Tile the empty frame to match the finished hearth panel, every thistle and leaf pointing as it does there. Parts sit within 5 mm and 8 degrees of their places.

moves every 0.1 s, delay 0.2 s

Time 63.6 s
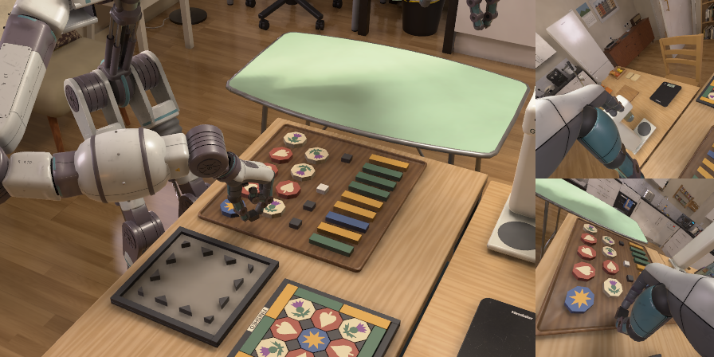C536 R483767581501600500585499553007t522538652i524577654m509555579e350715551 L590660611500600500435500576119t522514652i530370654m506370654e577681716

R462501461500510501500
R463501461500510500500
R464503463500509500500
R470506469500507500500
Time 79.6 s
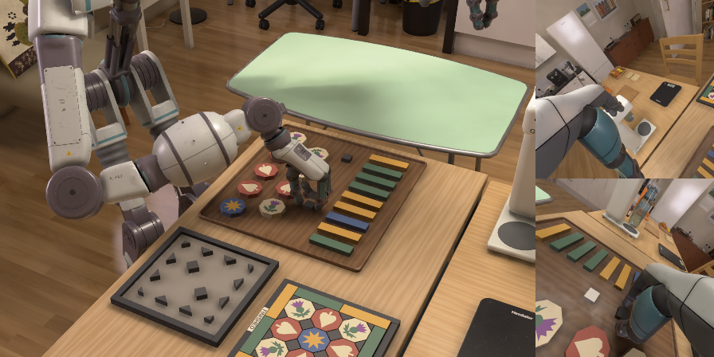C536 R519778604501600500588499452015t521533653i523583655m509555593e390748575 L590660611500600500435499576119t522514652i530370654m506370654e577681716

Rt500503500i500497500
Rt500504500i500495500
Rt500504500
Rt500504500i500495500
Rt500504500i500495500
Rt501502499i501497499
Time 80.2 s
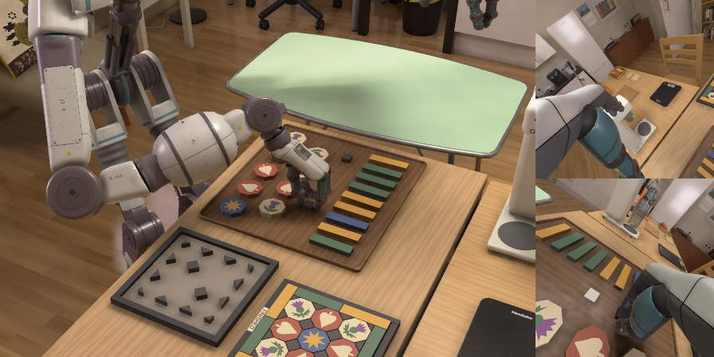C536 R519778604501600500588499452010t521536653i523580655m509555593e390748575 L590660611500600500435499576119t522514652i530370654m506370654e577681716

Rt501505499i501494498m500500497
Rt501508498i501492497m500499496
R500499500m500499496
R500496500t501510498i501492498m500500496
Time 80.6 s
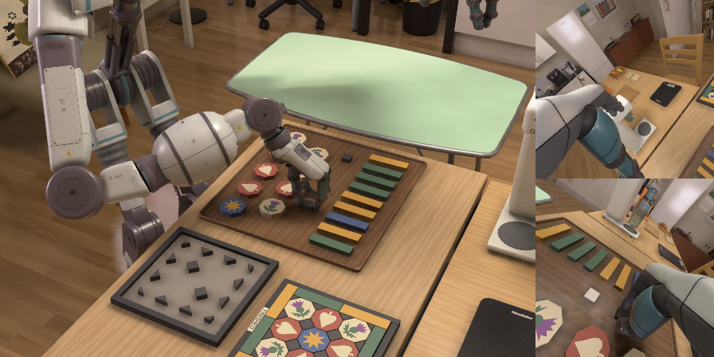C536 R519777604501600500588499452008t521537653i524577655m509555592e390748575 L590660611500600500435499576119t522514652i530370654m506370654e577681716

R500492499500499500500m500500496
R498487498m500500496
R492484490500497500500i501491498m500500496e493489486
R483483480500493500500e479482478
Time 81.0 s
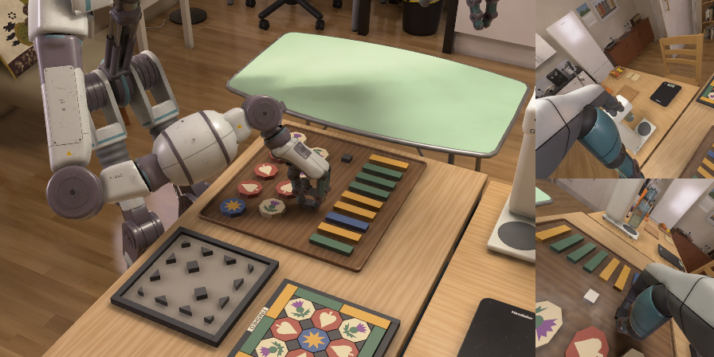C536 R519776604501600500588499452007t521538653i524577655m509554586e390748574 L590660611500600500435499576119t522514652i530370654m506370654e577681716

R475485470501489500500m500500496e465476474
R470491464501487500500e455473474
R468496462501486500500e451471476
R467498461501486500500m500501498e450469478
